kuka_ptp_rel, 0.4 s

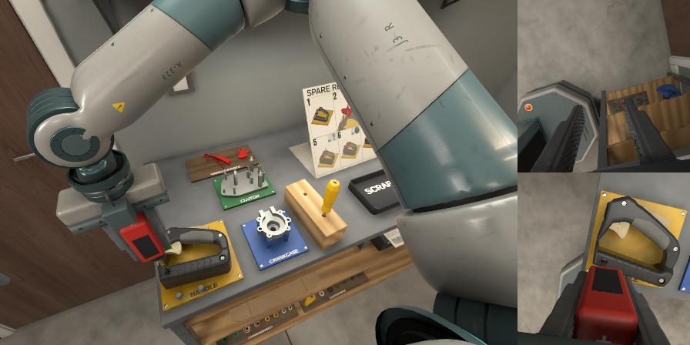R joints 120 4 -109 117 -67 64 -81, 414 62 189, -1 -2 -100, 5 -100 2, 42. L joints 128 61 -129 132 100 -75 145, 440 327 163, 0 0 -100, 99 -16 0, 51. Torso joints 727. Base. Head -24 44. Camera 129 -31 596, 66 -29 -70, -41 -91 0

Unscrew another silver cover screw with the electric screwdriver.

R: PTP_REL {A1 -0.01, A2 0.01, A3 0.03, A4 -0.07, A5 0.05, A6 0.06, A7 -0.08}
R: GRIP(31.8)
L: PTP_REL {A1 0.01, A2 -0.02, A3 0.01, A4 -0.07, A5 0.06, A6 -0.02, A7 -0.07}
